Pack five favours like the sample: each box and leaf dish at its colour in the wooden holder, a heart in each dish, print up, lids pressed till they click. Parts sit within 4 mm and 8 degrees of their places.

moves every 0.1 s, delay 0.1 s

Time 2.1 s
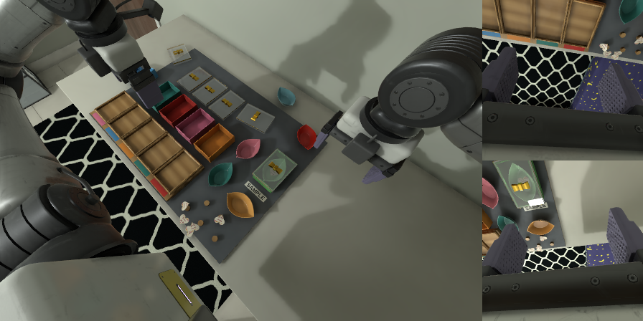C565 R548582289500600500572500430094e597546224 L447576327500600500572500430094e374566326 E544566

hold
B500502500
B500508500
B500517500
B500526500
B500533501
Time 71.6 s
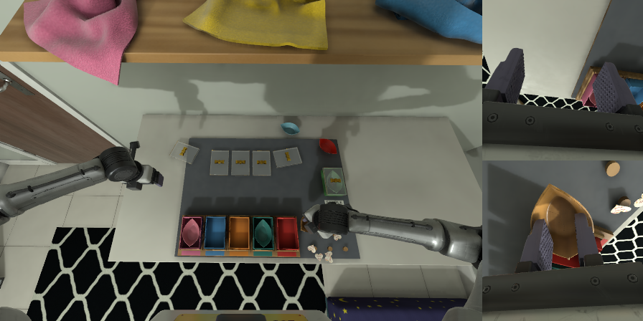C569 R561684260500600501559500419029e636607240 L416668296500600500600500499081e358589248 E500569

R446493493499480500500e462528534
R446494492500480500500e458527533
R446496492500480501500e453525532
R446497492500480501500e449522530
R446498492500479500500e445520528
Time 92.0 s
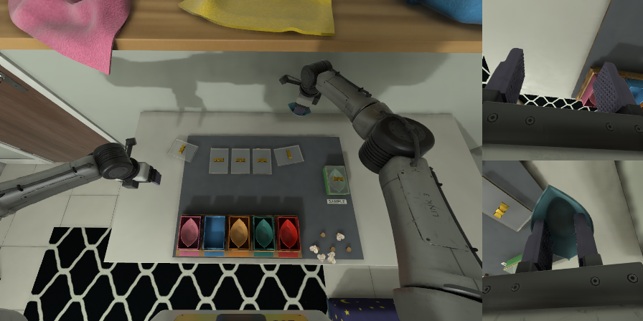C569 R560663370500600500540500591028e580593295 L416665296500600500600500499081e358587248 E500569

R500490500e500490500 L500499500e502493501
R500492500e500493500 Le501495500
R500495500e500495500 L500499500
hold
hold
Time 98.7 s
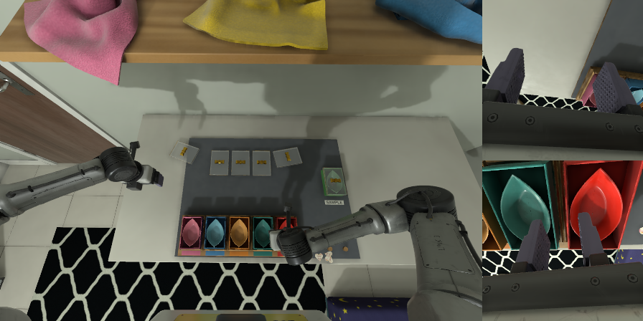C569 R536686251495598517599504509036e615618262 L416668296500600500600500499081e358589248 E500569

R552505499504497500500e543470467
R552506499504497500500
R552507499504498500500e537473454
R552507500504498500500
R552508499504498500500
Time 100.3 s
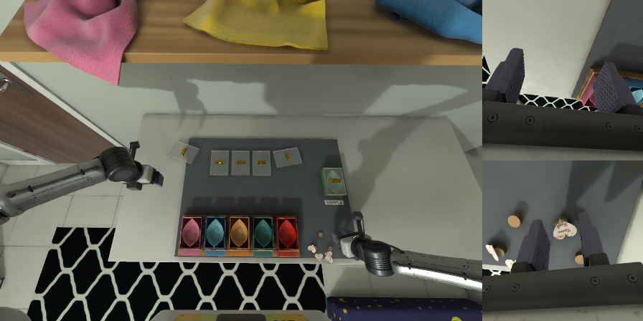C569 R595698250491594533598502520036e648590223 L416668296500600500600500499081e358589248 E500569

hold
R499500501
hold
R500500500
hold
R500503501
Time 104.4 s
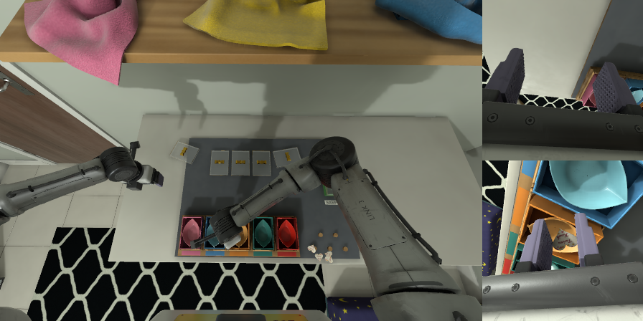C569 R480684250494599484436508576029e549608291 L416668296500600500600500499081e358589248 E500569

R448504499495472506500
R448506499495471507500
R455509499496472508500e467516482
R467512499496474508500e479520482
R483512499497481506500
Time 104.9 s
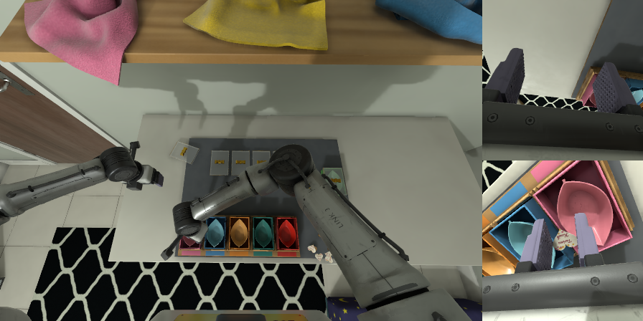C569 R455687250494596473408505538029e530611286 L416668296499600500600501499081e359589248 E500569

R494506500499491503500
hold
hold
hold
hold
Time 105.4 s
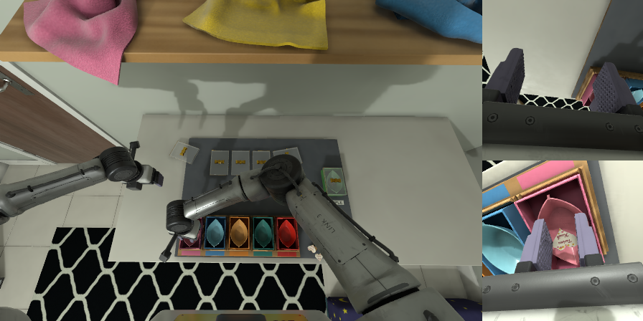C569 R451690250494595469402500521029e527614282 L416668296500600500600500499081e358589248 E500569

hold
R501500500
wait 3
R500504500500499501500
R500508500501498501500e502510494
R500508499e503512493
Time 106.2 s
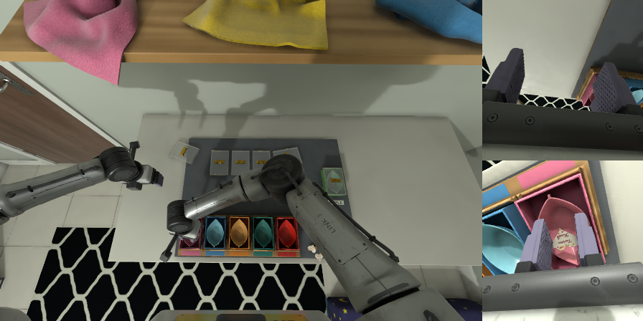C569 R451690250493595469402500521029e527615282 L416668296500600500600500499081e358589248 E500569

R500505499500500500500e503510494
R500502500
R500501500500500500503
hold
hold
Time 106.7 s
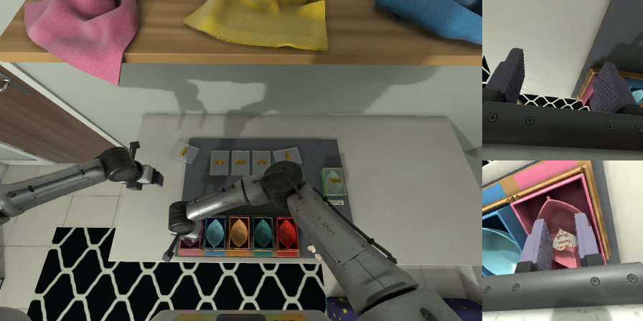C569 R451693249493595469402499520029e528619280 L416668296500600500600500499081e358589248 E500569

R500497500
R500493500
R502484500500502499500
R506474500501504498500
R520468499501508497500
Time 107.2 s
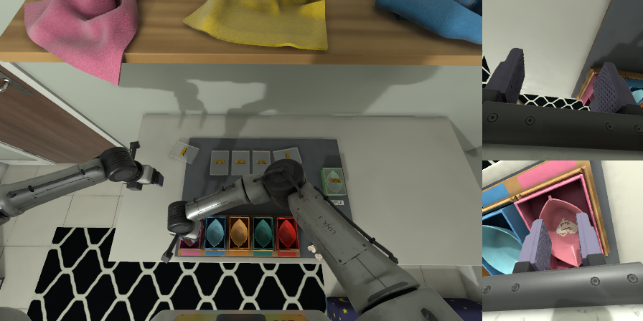C569 R451690249493595470402500521032e529618281 L416668296500600500600500499081e359589248 E500569

R534466497502511496500
R546472495502513495500
R550479494502513495500
R553485494502513495500
R555490494502513495500e544491508
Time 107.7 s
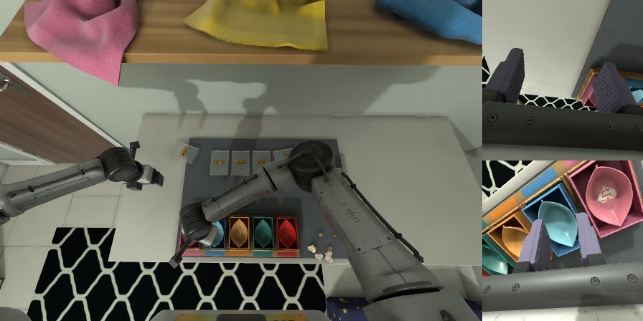C569 R470674247495597475408505540032e545610290 L416668296500600500600500499081e358589248 E500569

R556494493502513495500
R556497493502513495500
R555500493502513496500
R556502494502512496500
R555504494502512496500
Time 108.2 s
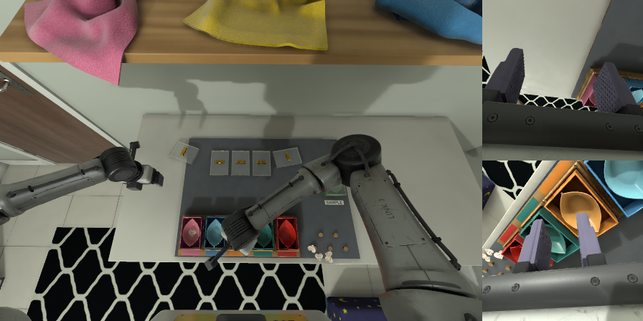C569 R500671244497598480422510562032e571607291 L416668296500600500600500499081e358589248 E500569

R555507493502512496500
R554509493502512496500
R554511494503513497500
R553514494503513497500
R553517494503512497500e557500457
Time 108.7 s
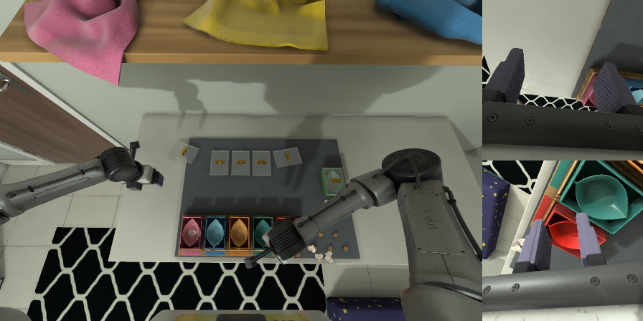C569 R530675240499599485439511579032e602606280 L416668296500600500600500499081e358589248 E500569

R550521494503512497500e558504446
R549525494503513497500e551502443
R546531495503513497500
R539535497503512498500e526500460
R525533498503510498500e514508469
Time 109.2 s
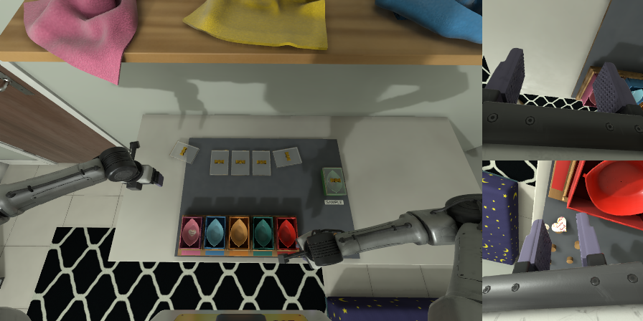C569 R557687237501600491461509591032e629606254 L416668296500600500600500499081e358589248 E500569

R513528498502507498500
R505517500
hold
R500500500
hold
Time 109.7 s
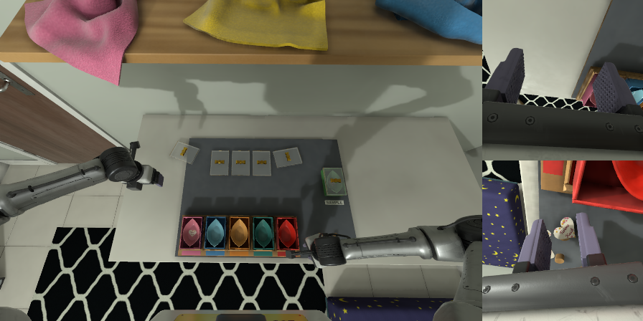C569 R565699236502600493471507595032e633609245 L416668296500600500600500499081e358589248 E500569

hold
hold
hold
R499499500
hold
hold
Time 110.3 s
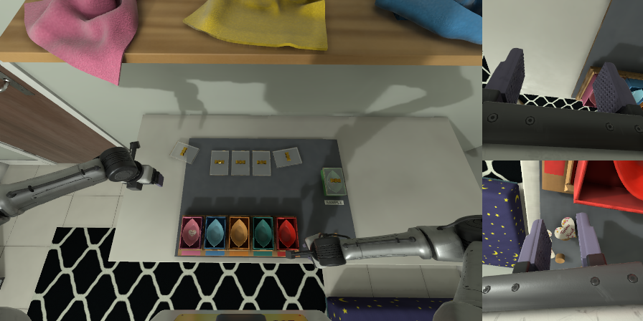C569 R565699236502600493471507595032e632609246 L416668296500600500600500499081e358589248 E500569

hold
R500506500499501500500
R500511500498501500500
R500511499498501500500
R500508499
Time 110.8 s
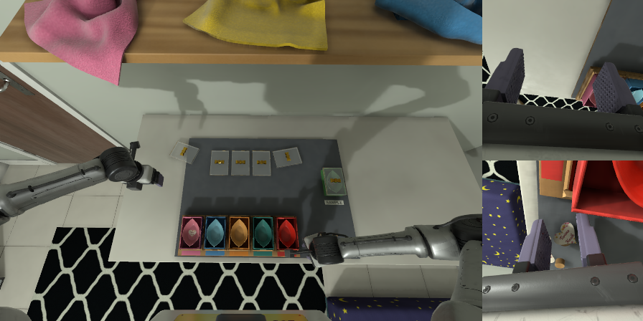C569 R565702236502600491472509596032e631611246 L416668296500600500600500499081e359589248 E500569

hold
R500501500500500500491
hold
hold
hold
hold
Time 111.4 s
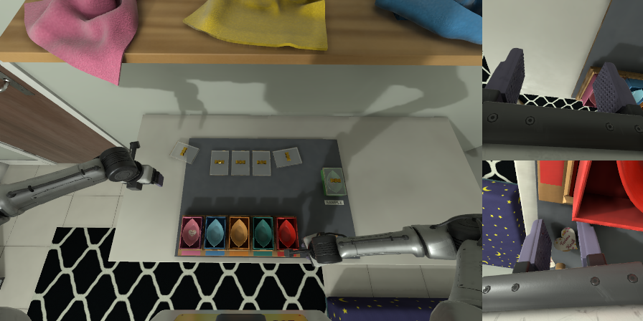C569 R565704236502600491472510596030e631612246 L416668296500600500600500499081e358589248 E500569

hold
R500498500
R500490501501503499500
R497480502502509498500
R488470504505522495500
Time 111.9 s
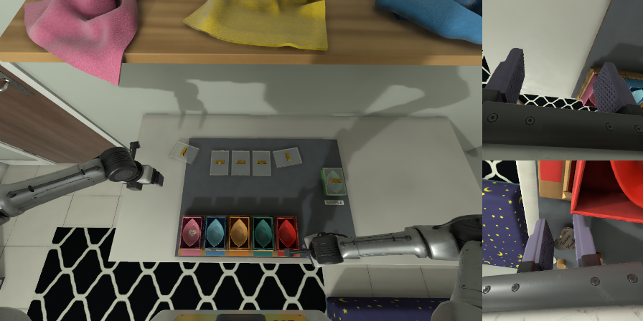C569 R564699236503600492478508597026e632610245 L416668296500600500600500499081e358589248 E500569

R477464506508535493500
R466465509510543493500e481523508
R460471512512545494500e470533513
R456477513513546495500e461541512
R455482512514546497500e454544508
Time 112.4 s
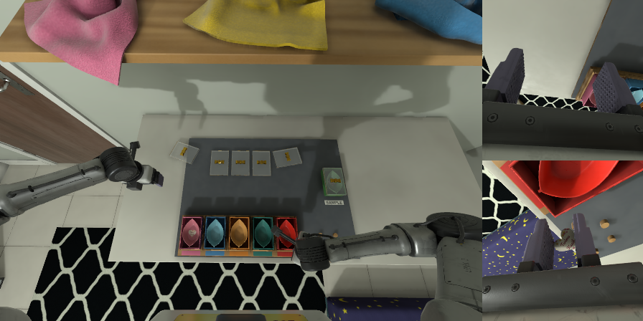C569 R549683241513599504545491589026e625619248 L416668296500600500600500499081e358589248 E500569

R454486512515546498500e448545503
R455490512516544499500e446543498
R459494511516540500500e448526512
R464497509514535501500e449500541
R466499512515534502500e446484556
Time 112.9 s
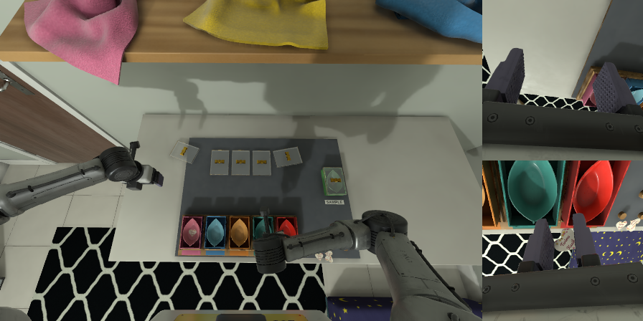C569 R523677248524595518595473517026e592639258 L416668296499600500600501499081e359589248 E500569

R463503513518538503500e440482550
R459509511520542505500e438486535
R460516510521543507500e444494518
R467521509520539507500e456503503
R479525506517531506500e473511491
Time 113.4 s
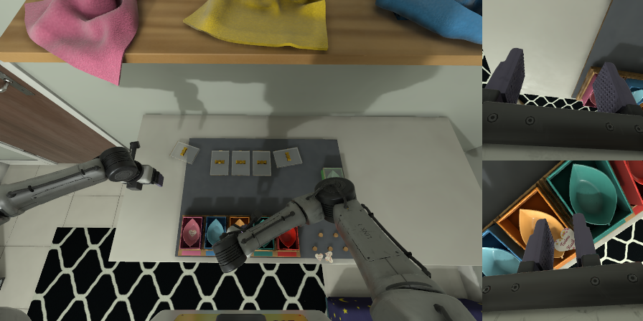C569 R503683254535589531580489440026e562634273 L416668296499600500600501499081e359589248 E500569

R489522503512521505500
R497512501506510503500
R500503500
hold
hold
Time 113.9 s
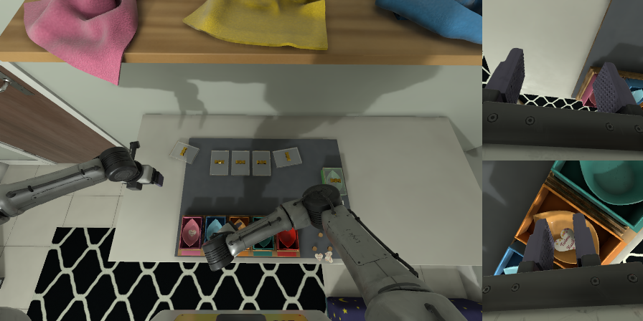C569 R500689255537587534567500426026e558638269 L416668296500600500600500499081e358589248 E500569

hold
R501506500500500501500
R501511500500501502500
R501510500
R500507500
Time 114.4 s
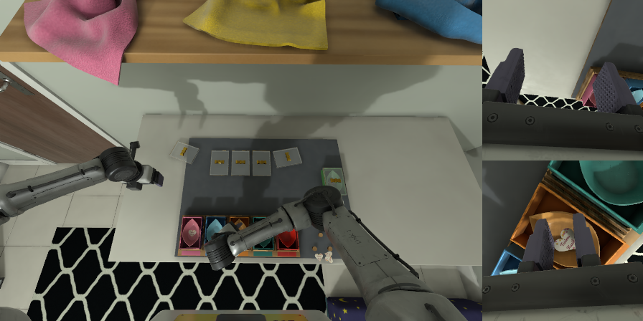C569 R500692255536587533566501425026e559639268 L416668296500600500600500499081e358589248 E500569

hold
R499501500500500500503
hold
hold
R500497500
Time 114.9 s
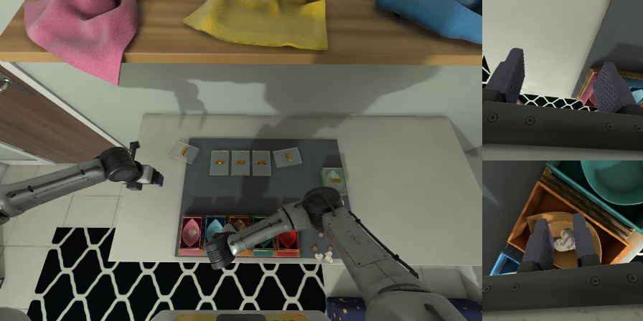C569 R500694255536587533566501425026e559639268 L416668296500600500600500499081e358589248 E500569

R501493500
R502484499498499501500
R507476498495497501504e509491510
R524477492488493501500e528487511
R542483486482489502500e550486507
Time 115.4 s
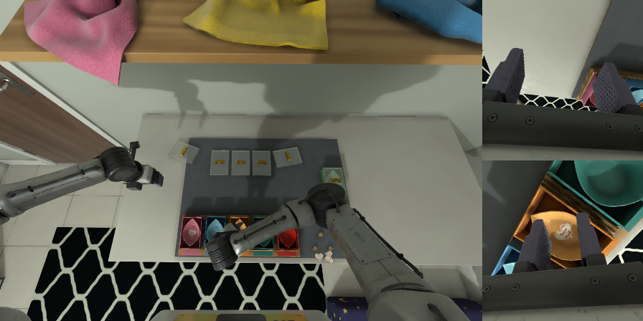C569 R505685253533591527570496429033e566636271 L416668296499600500600501499081e359589248 E500569

R552491482480488504500e562484502
R554498482481488504500e565481497
R553502482482488504500e565477492
R552504482483489505500e564474487
R553505482483489506500e563471483
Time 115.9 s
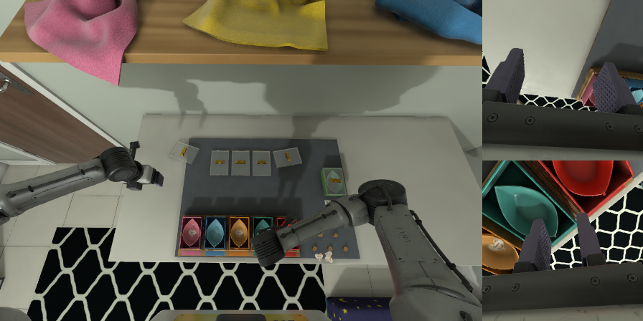C569 R530683244522597502584482449033e593628270 L416668296500600500600500499081e358589248 E500569

R553507482484489506500e561469478
R552509482484489507500e556467473
R552510482484489508500e551465470
R552512483485489508500e544466469
R551514483485489509500e538471464
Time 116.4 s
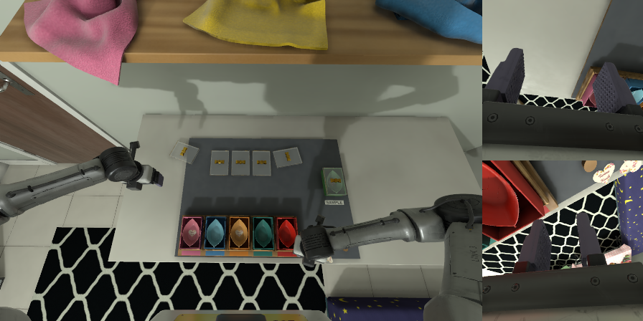C569 R559687234511596476595483474033e625610257 L416668296500600500600500499081e358589248 E500569

R549518483485488510500e532477463
R546520484485488511500
R535521488487490510500e512493480
R522520493490492509500e504502489
R510513495
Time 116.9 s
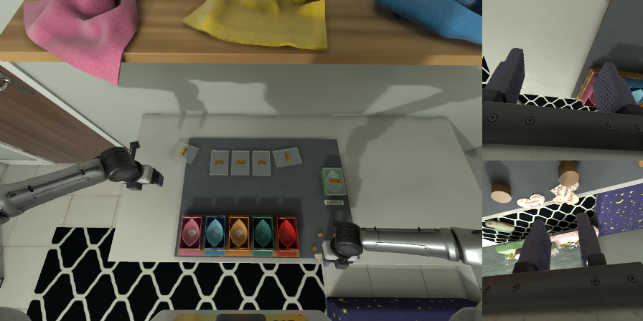C569 R583699226500587451600499497033e640600239 L416668296500600500600500499081e358589248 E500569

R503505499
R500500500500499500500
R500500500
R500500500
hold
R499502499
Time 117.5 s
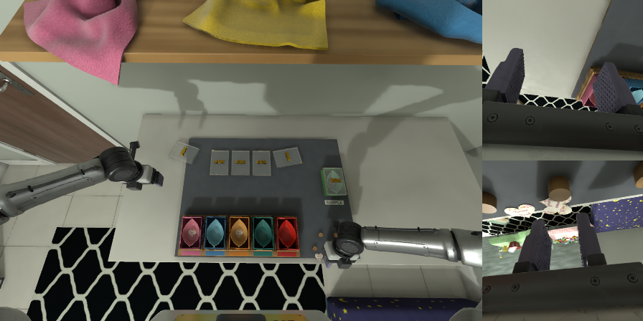C569 R584700225499587450600500499033e640600239 L416668296500600500600500499081e358589248 E500569

R499505498
R499505497
R500503498
hold
hold
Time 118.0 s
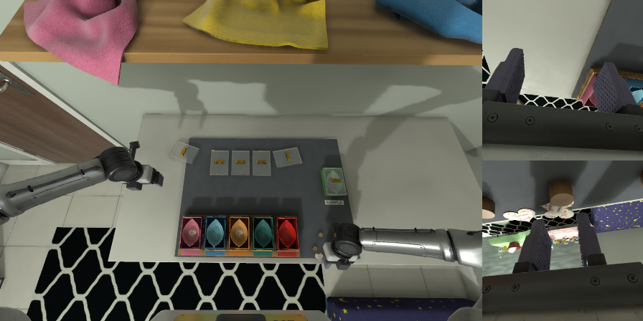C569 R584702224499587450600500499033e639601240 L416668296500600500600500499081e358589248 E500569

hold
R500502499
R500504498
R500504498
R500503498
R500502499
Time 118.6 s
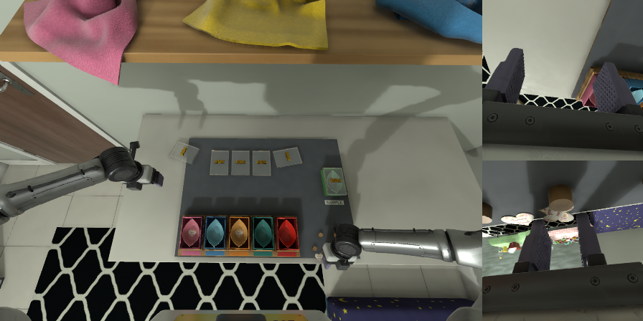C569 R584703224499587450600500499033e639602240 L416668296500600500600500499081e358589248 E500569

R500501499
hold
R500500500499500500493
hold
hold
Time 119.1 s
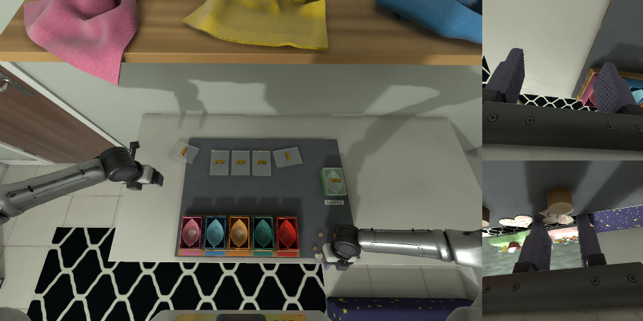C569 R584703223499586450600500499033e638603240 L416668296500600500600500499081e358589248 E500569

hold
hold
hold
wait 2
R500499500
R500497500
